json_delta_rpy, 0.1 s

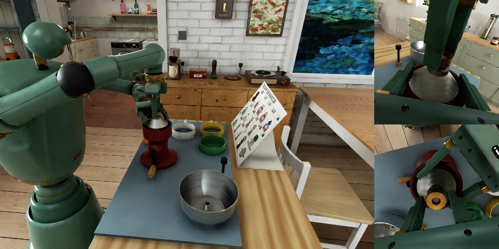R 528 10 242, 0 0 -100, -1 100 0, 42. L 524 17 201, 50 -85 -16, -86 -50 -1, 79. Base. Camera 720 -783 593, -8 89 -45, 100 9 1

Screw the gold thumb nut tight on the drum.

{"right": {"rotation": {"roll": 0.0, "pitch": -0.1, "yaw": 1.3}}, "left": {"grip": 0.70}}
